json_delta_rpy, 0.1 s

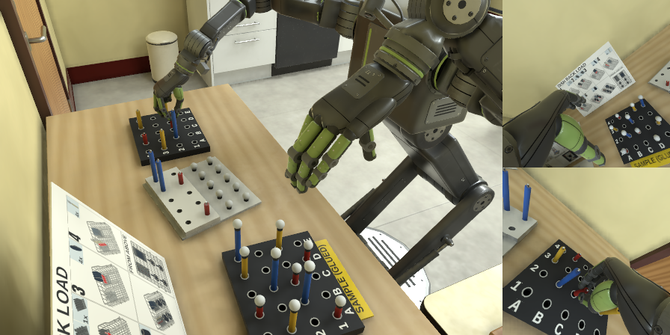R 568 -333 72, 0 0 -100, 100 1 0, 5, tips 14 36 124, 23 54 125, 6 58 125, -10 41 60, -22 40 55. L 477 369 360, 0 0 -100, -100 0 0, 96, tips 15 12 123, 21 -106 124, 4 -106 125, -13 -107 122, -28 -104 102. Base. Camera 737 717 678, -30 -73 -61, -93 38 0

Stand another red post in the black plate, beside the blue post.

{"right": {"position": {"x": 0.1, "y": 0.3, "z": -1.1}, "grip": 0.00}}
